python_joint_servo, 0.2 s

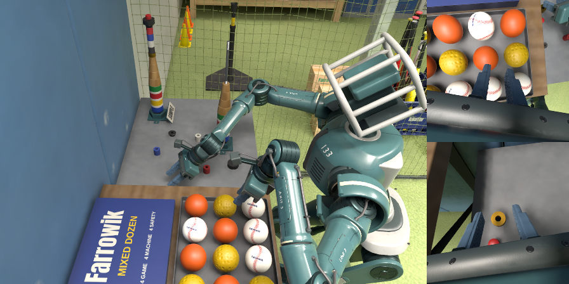R joints 89 14 -103 82 -130 50 64, 621 31 68, 65 27 -71, 38 -92 1, 48. L joints 110 69 -66 132 104 -103 58, 345 249 294, 42 -5 -91, -13 -99 0, 24. Torso joints 200. Base. Camera 305 870 1030, 14 -74 -66, -98 -21 2
right.servo_j([1.557, 0.249, -1.804, 1.426, -2.265, 0.866, 1.125])
right.gripper.move(0.048)
left.servo_j([1.922, 1.206, -1.145, 2.312, 1.817, -1.798, 1.017])
left.gripper.move(0.024)
torso.move(0.200)
base.move(0.000, 0.000, 0.000)

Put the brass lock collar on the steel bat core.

right.servo_j([1.550, 0.244, -1.804, 1.414, -2.272, 0.860, 1.126])
left.servo_j([1.922, 1.207, -1.145, 2.313, 1.818, -1.798, 1.017])
